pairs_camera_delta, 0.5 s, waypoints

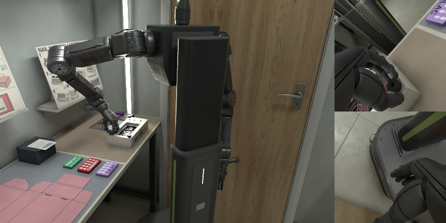R 326 403 1439, 28 60 75, -44 78 -45, 81, tips 13 -10 103, 18 89 104, 3 90 105, -11 90 102, -24 88 86. L -290 104 1273, -2 93 35, -90 -18 40, 23, tips 13 -21 104, 21 -57 106, 5 -57 105, -8 -34 48, -18 -34 44. Base. Camera 1400, 2 -93 -36

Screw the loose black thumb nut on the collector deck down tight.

R: position x=+0 y=+0 z=+0 rotation rx=+0.0 ry=-0.2 rz=+0.3 thumb thumb_x=+0 thumb_y=+0 thumb_z=+0 | L: position x=+0 y=+0 z=-2 rotation rx=+1.7 ry=-62.7 rz=-24.4 grip=+1 thumb thumb_x=+0 thumb_y=+1 thumb_z=+0 index index_x=-1 index_y=-1 index_z=+0 middle middle_x=+0 middle_y=+0 middle_z=+0 ring ring_x=-1 ring_y=+0 ring_z=+5 little little_x=+1 little_y=+0 little_z=+3 | base forward=+0 left=+0 turn_left=+0.0
